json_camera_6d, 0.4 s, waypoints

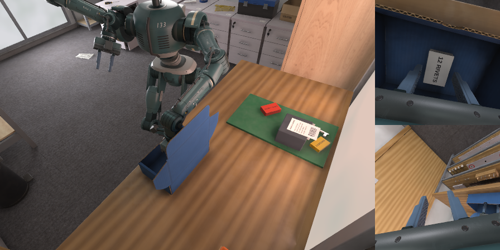R -380 -260 956, -20 98 8, 86 13 49, 40. L -44 128 870, 5 68 73, 61 -60 52, 62. Base. Camera 1587, -6 -67 -74
{"right": {"position": [-0.380, -0.260, 0.956], "rotation": [-0.467, -0.162, 0.869, 0.862, 0.134, 0.488], "gripper": 0.040}, "left": {"position": [-0.044, 0.128, 0.870], "rotation": [-0.788, -0.423, 0.448, 0.614, -0.596, 0.518], "gripper": 0.062}, "base": [0.000, 0.000, 0.000]}

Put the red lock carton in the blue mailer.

{"right": {"position": [-0.380, -0.260, 0.956], "rotation": [-0.467, -0.162, 0.870, 0.863, 0.134, 0.488], "gripper": 0.040}, "left": {"position": [-0.031, 0.060, 0.831], "rotation": [-0.735, -0.472, 0.486, 0.677, -0.554, 0.485], "gripper": 0.062}, "base": [0.000, 0.000, 0.000]}
